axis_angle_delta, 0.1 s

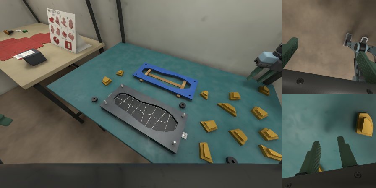R 568 -579 62, -2 0 -100, -42 -91 1, 32. L 317 452 127, -1 0 -100, 0 -100 0, 110. Base. Head 0 52. Camera 211 0 387, 62 0 -78, 0 -100 0

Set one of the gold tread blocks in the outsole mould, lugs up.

right position: -1.4 -4.0 0.0; rotation: 0.00 0.00 -1.00 7.0
base: 0.0 0.0 0.0
